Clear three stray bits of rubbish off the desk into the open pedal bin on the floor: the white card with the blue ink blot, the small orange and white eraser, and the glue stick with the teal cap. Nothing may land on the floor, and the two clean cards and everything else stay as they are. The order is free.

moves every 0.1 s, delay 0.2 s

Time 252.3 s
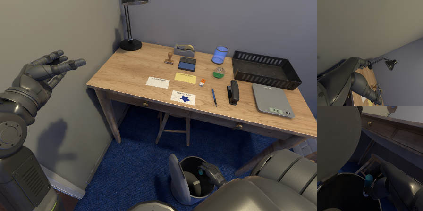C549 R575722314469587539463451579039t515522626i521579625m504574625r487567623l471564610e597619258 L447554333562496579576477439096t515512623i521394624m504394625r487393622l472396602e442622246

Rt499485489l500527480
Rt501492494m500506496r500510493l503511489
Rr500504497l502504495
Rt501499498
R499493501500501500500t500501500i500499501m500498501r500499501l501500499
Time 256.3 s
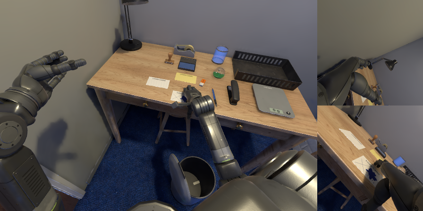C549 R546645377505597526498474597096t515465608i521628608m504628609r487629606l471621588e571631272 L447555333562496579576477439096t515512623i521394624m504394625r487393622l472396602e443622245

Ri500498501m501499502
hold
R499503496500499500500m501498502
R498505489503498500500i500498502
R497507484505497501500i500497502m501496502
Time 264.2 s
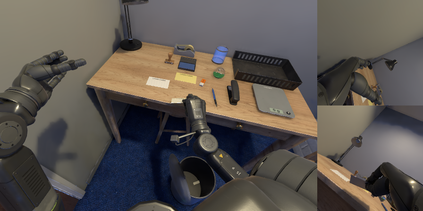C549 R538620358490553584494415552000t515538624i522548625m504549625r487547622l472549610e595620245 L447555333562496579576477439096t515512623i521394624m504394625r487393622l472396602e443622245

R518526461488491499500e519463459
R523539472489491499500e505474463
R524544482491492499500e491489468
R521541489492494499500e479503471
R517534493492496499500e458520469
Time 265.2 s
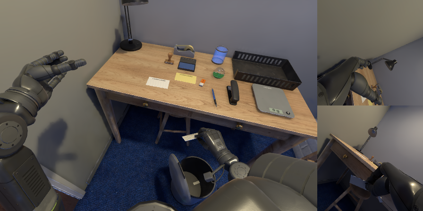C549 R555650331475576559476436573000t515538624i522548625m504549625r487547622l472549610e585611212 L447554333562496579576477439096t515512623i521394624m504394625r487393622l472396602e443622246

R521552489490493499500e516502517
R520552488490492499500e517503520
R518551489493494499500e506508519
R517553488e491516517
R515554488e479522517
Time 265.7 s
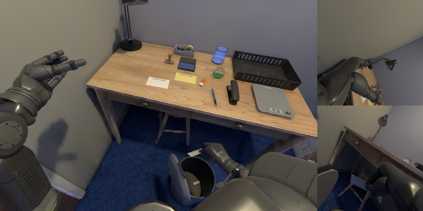C549 R565676325469585543466448578000t515538624i520548625m504549625r487546621l472549610e588614218 L447554333562496579576477439096t515512623i521394624m504394625r487393622l472396602e442622246

R513554487499500499500e479522521
R512554488e482521528
R512555488e485520536
R510550489
R507541490
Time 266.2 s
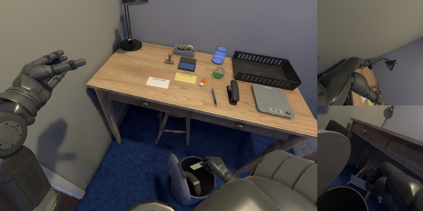C549 R573704318468586540463450579000t515538624i520548625m504549625r487546621l472549610e580624229 L447554333562496579576477439096t515512623i521394624m504394625r487393622l472396602e443622246

R504527493
hold
R501502499
hold
hold
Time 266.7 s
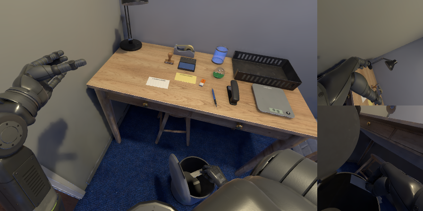C549 R577722314469586540464450579000t515538624i520548625m504549625r487546621l472549610e577629246 L447555333562496579576477439096t515512623i521394624m504394625r487393622l472396602e442622245

R499500500i500494498r501499500
Rt502512496i501503501r501498499
R499499500t500492502i500521504m501488483r502492491l502498498
Rt500472503i498538503m502488465r504486471l510488485
Rt498456500i497545499m502495456r503493456l511485466
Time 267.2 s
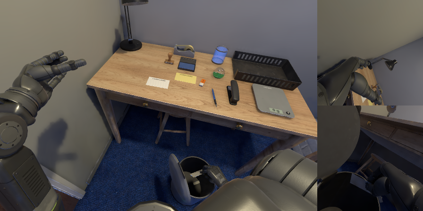C549 R577722314469587539463451579000t515539624i521550626m504549625r488546621l472549610e577629246 L447555333562496579576477439096t515512623i521394624m504394625r487393622l472396602e442622245

Rt500461497i496537495m501505469r500502462l504494458
Rt500475496i496522495r498507479
Rt501490498m500503496l498505485
Rt500495499r499501499l500501496
Rr499501499l500500499
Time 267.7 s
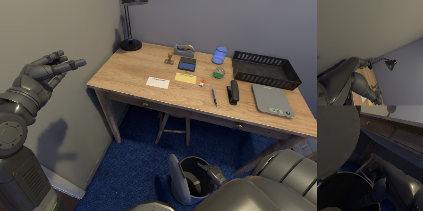C549 R577722314469587539463451579063t515492624i517599626m506542575r491537570l480536565e577629246 L447555333562496579576477439096t515512623i521394624m504394625r487393622l472396602e443622246

Rl500500499
Rl499501498
Rr500501499l500501499
hold
Rr500501499
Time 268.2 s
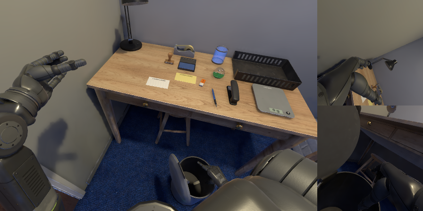C549 R577722314469587539463451579071t515487623i516604624m506543575r490539567l479538560e577629246 L447555333562496579576477439096t515512623i521394624m504394625r487393622l472396602e443622246

hold
R499497501500501500500t500503501i500497501
R498488504500505502500t500509501i500491501
R497476507500510504500t500511501i500488501
R497465511500514506500t500511500i500491499
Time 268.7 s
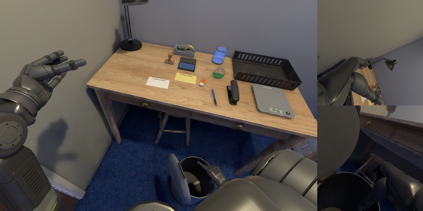C549 R577721315469586539464451579068t515489623i516602625m506543575r490540566l479539560e577629245 L447555333562496579576477439096t515512623i521394624m504394625r487393622l472396602e442622245

R496459513501517506500t500512500i500495498
R495456514501519507500t500513500i500494499
R495456514501519507500t500514500i500489500
R495455516501519507500t500512500i500487500e497487471
R495456516501518507500t500510500i500488500e504486476
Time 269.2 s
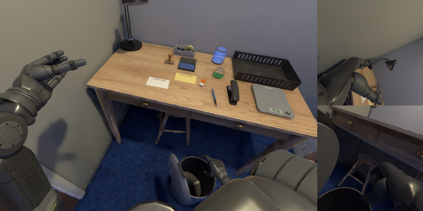C549 R575703321472583548493449585041t515509624i516586625m506543575r490540566l479539560e572626227 L447555333562496579576477439096t515512623i521394624m504394625r487393622l472396602e443622246

R495456514500518507500t500502500i500497500m500500499r500500499l500500499
R494457514500518507500t500507499i500492499m500500497r500500497l500500498
R494457515501519507500t500501500i500498500m499500500r500501500l499500500
R494456516501519507500t500502500i500497500m500500501r500500501l500500501
R495457515501518507500t500508499i500492499m500500499r500500499l500500499e488500494
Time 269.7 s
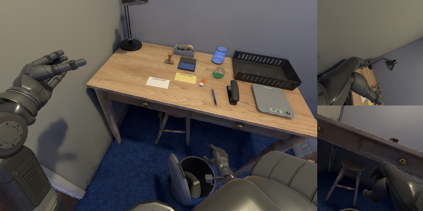C549 R573680329478580556527450582021t515522624i516571625m506543573r490540565l479539559e571619215 L447554333562496579576477439096t515512623i521394624m504394625r487393622l472396602e443622246

R495457515500518507500t500502500i500498500m500500501r500500501l501500500e496500499
R495456515500519507500t500498500i500503500r500500501e504501504
R495456516500518507500r500500501e511504511
R495458517501518506500e512508518
R495459518501519506500e510513526
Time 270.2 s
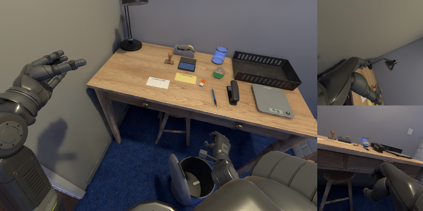C549 R571658337488577562559455568018t515523624i516570625m506543574r490540566l479539559e568619213 L447555333562496579576477439096t515512623i521394624m504394625r487393622l472396602e443622246

R495462519500519507500e505517535
R495465521500518507500e502520543
R495468523500518507500e499521552
R495471524500519507500e497519559
R495474527499519507500e494516565
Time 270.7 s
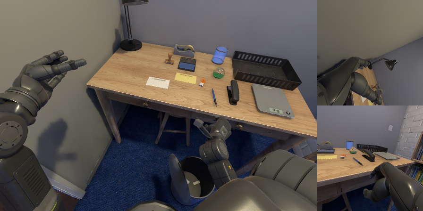C549 R569638347499576565582463544021t515522624i516572625m506543574r490540566l479539559e572626227 L447554333562496579576477439096t515512623i521394624m504394625r487393622l472396602e443622246

R495476529499518507500e493511569
R496478531500518507500e486507568
R496481532500518507500e475503564
R496484535500519507500e466499561
R496487536499518507500
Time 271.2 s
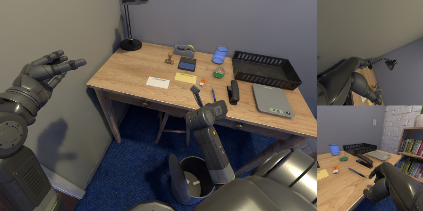C549 R568626361510576564596475514021t515522624i516572625m506543574r490540566l479539559e568633259 L447555333562496579576477439096t515512623i521394624m504394625r487393622l472396602e443622245

R496490538500518507500
R497492540500519507500
R497495542500519507500
R497497543500518507500
R497499544501518507500e477467549
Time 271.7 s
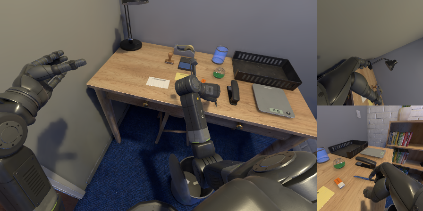C549 R567621381521579558598488481021t515522624i516572625m506543574r490540566l479539559e551629289 L447555333562496579576477439096t515512623i521394624m504394625r487393622l472396602e443622245

R498499542501517506500e480463547
R499499536500514505500e481464539
R498500526500510504500
R498499513501505503500
R499498503501502501500
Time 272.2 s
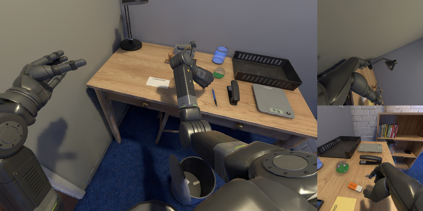C549 R566622401528581551589498454021t515522624i516572625m506543574r490540566l479539559e538612313 L447555333562496579576476439096t515512623i521394624m504394625r487393622l472396602e443622245

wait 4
R500499499
R500499498
hold
hold
R501499500i499502500
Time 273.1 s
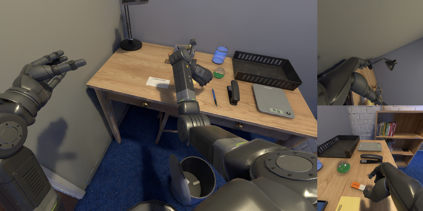C549 R566622403529581551587500451021t515522624i516572625m506543574r490540566l479539559e536608317 L447555333562496579576477439096t515512623i521394624m504394625r487393622l472396602e443622245

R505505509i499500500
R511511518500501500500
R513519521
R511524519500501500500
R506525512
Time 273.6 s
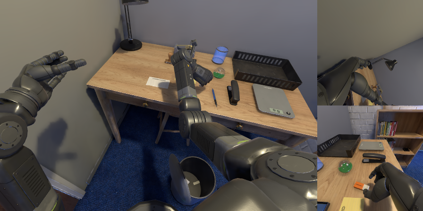C549 R569625408529581550587499450021t515522624i515573625m506543574r490540566l479539559e537605319 L447555333562496579576477439096t515512623i521394624m504394625r487393622l472396602e443622245

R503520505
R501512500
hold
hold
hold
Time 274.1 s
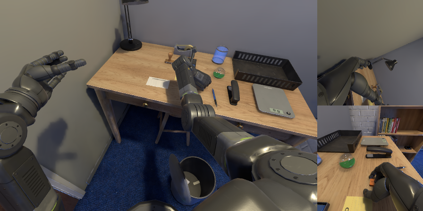C549 R572636413530581550587499450021t515522624i515572625m506543574r490540566l479539559e539601323 L447555333562496579576477439096t515512623i521394624m504394625r487393622l472396602e443622245

R500497494500497500500
R500496487500494500500
R498497481500492500500
R496498480500492500500
R496500483500494500500
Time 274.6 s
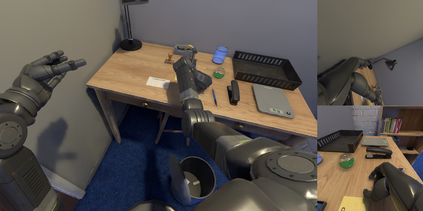C549 R572635410526582551589500455021t515522624i515572625m506543574r490540566l479539559e540605320 L447555333562496579576476439096t515512623i521394624m504394625r487393622l472396602e443622245

R496502488500497500500
R498501494
hold
hold
R498498493t499500501
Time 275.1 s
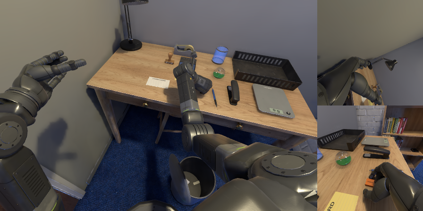C549 R570636404523582553592500461021t516522624i515572625m506543574r490540566l479539559e541614312 L447555333562496579576477439096t515512623i521394624m504394625r487393622l472396602e443622245

R497497488
R497498486
R498500489
R499500493
Rt499500499
hold
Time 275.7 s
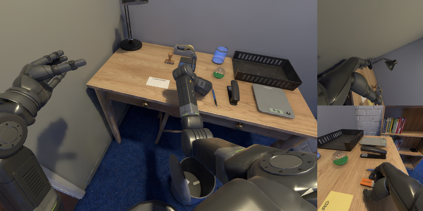C549 R569636400523582553592500461021t516521625i515572625m506543574r490540566l479539559e540617308 L447555333562496579576477439096t515512623i521394624m504394625r487393622l472396602e443622245

hold
Rt498500500
Rt498504500i500496500
Rt499504500
Rt499504500
Rt499504500i500496500
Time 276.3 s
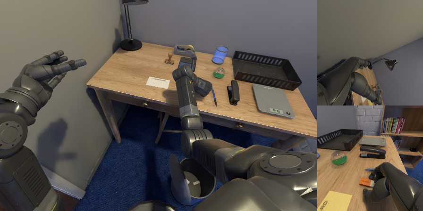C549 R569636399523582553592500461020t516522624i515571625m506543574r490540566l479539559e540618308 L447555333562496579576477439096t515512623i521394624m504394625r487393622l472396602e443622245

Rt499504500
Rt499504500i500496500
Rt499505500i500496500
Ri500496500
Rt498505500i500496500
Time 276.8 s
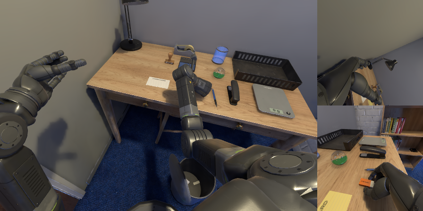C549 R569636399523582553592500461012t517527625i515566625m506543574r490540566l479539559e540618308 L447555333562496579576477439096t515512623i521394624m504394625r487393622l472396602e443622245

Rt499503500i499500500
Rt499505499i500497499m500500499
Rt499509497i501492497m500500497r500500497l500500498
Rt499512496i502489496
Rm500500497r500500497l501500497
Ri501490498m500500497r500500497
